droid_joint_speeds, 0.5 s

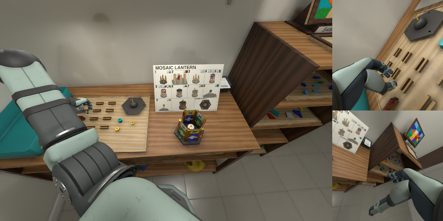R joints 169 53 58 123 79 -21 -25, 404 -251 422, 1 0 -100, 100 0 1, 81, tips 13 -10 103, 18 89 104, 3 90 105, -11 90 102. L joints 152 58 -77 90 -46 -1 -40, 236 670 101, 0 0 -100, -90 -44 0, 19, tips 12 -24 104, 20 -55 105, 6 -55 105, -8 -34 55. Torso joints 738. Base. Head 33 53. Camera 115 42 684, 51 33 -80, 55 -84 0

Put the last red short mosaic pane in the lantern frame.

[0.00, 0.01, 0.00, 0.00, 0.00, 0.01, 0.00, 0.00, 0.000, 0.000, 0.000, 0.000, 0.000, 0.000, 0.000, 0.000, 0.000, 0.000, 0.000, 0.000, -0.08, 0.49, -0.07, -0.73, 0.00, -0.11, 0.35, 0.77, 0.000, 0.000, 0.000, 0.000, 0.000, 0.000, 0.000, 0.000, 0.000, 0.000, 0.000, 0.000, 0.002, 0.000, 0.000, 0.000, 0.00, 0.00]
